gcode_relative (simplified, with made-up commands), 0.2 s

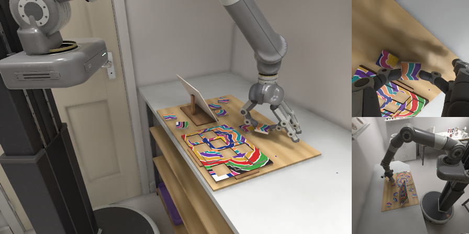R 706 78 906, 5 -1 -100, 84 -54 5, 40, tips 0 -33 158, 30 108 169, 0 30 160, -30 113 167. Base. Camera 444 -673 1369, -6 87 -48, 100 5 -4

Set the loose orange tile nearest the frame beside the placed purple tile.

G91 G1 X-39.1 Y-13.9 Z5.1 A0.0 B-0.5 C-21.3 S25.0
M100 (ring) 0.0 -3.1 1.4
